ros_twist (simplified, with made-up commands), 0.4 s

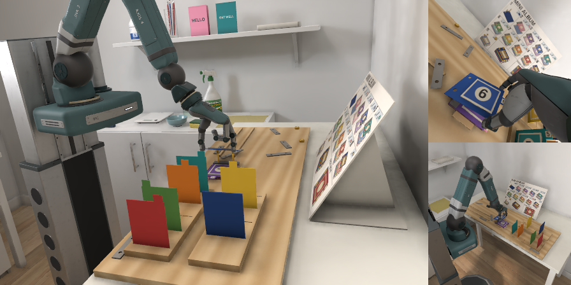R 489 110 100, 1 -3 -100, 97 26 0, 52, tips 15 1 124, 15 92 126, 6 44 71. Base. Camera 992 -650 414, -53 79 -31, 84 53 -9

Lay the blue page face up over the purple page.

twist: {linear: {x: 0.003, y: -0.018, z: -0.045}, angular: {x: -0.01, y: -0.01, z: 0.00}}
gripper: {position: 0.037}
thumb: {thumb_x: 0.000, thumb_y: 0.000, thumb_z: 0.000}
index: {index_x: 0.000, index_y: 0.000, index_z: 0.000}
middle: {middle_x: 0.000, middle_y: 0.000, middle_z: 0.000}
cmd_vel: {linear: {x: 0.000, y: 0.000}, angular: {z: 0.000}}
